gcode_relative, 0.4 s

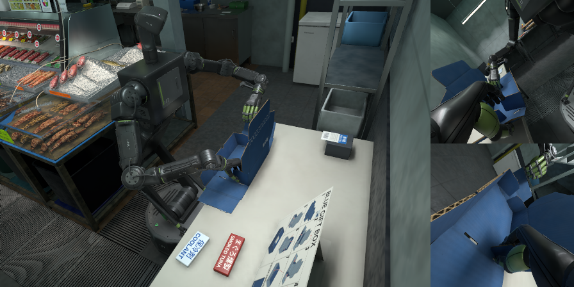R 479 -96 20, 43 4 -90, 7 99 8, 0, tips 15 36 125, 21 49 125, 4 50 124, -12 48 122, -28 49 109. L 383 234 121, 1 -39 -92, -2 92 -39, 51, tips 16 -13 124, 21 -80 125, 4 -79 125, -13 -80 122, -27 -82 109. Base. Camera 849 -871 870, -42 68 -60, 88 48 -7

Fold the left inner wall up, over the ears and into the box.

T2 G91 G1 X5.9 Y-74.4 Z34.7 A3.4 B0.4 C-0.1 S46.1
T2 M100 (thumb) -0.6 0.0 0.1
T2 M100 (index) 0.0 4.8 0.0
T2 M100 (middle) -0.1 3.3 0.1
T2 M100 (ring) 0.0 5.2 0.0
T2 M100 (little) -0.1 5.9 0.0
